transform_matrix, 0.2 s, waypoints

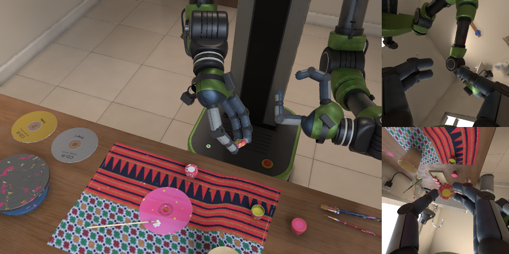R 660 69 182, 36 58 -73, -93 19 -31, 25, tips 0 -21 146, 12 21 147, -12 21 146. L 486 128 219, -38 -83 41, 63 -55 -54, 42, tips 0 30 129, 12 -29 131, -12 -29 131. Camera 1110 140 702, -64 -24 -73, -36 93 1
right matrix: 0.045 -0.931 0.363 0.660 -0.789 0.190 0.585 0.069 -0.613 -0.312 -0.726 0.182; gripper: 0.025; thumb: 0.000 -0.021 0.146; index: 0.012 0.021 0.147; middle: -0.012 0.021 0.146
left matrix: -0.674 0.635 -0.379 0.486 -0.052 -0.552 -0.832 0.128 -0.737 -0.541 0.405 0.219; gripper: 0.042; thumb: 0.000 0.030 0.129; index: 0.012 -0.029 0.131; middle: -0.012 -0.029 0.131

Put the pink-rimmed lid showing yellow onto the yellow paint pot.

right matrix: -0.260 -0.950 0.173 0.694 -0.938 0.291 0.188 0.147 -0.228 -0.113 -0.967 0.122; gripper: 0.010; thumb: 0.000 -0.014 0.144; index: 0.012 0.015 0.145; middle: -0.012 0.017 0.145
left matrix: -0.663 0.712 -0.233 0.413 -0.412 -0.606 -0.680 0.207 -0.625 -0.355 0.695 0.209; gripper: 0.041
